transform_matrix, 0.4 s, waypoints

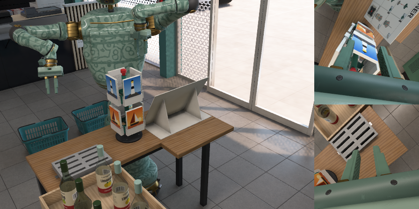R 520 -314 1145, 48 -1 -88, 0 -100 1, 26. L 284 149 1243, 1 0 -100, 67 75 0, 46. Base. Camera 1973 29 1772, -88 10 -46, 13 99 -3
right matrix: 0.879 0.002 0.477 0.520 0.005 -1.000 -0.005 -0.314 0.477 0.007 -0.879 1.145; gripper: 0.026
left matrix: -0.747 0.665 0.010 0.284 0.665 0.747 -0.003 0.149 -0.009 0.005 -1.000 1.243; gripper: 0.046
base: 0.000 0.000 0.000

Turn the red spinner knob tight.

done
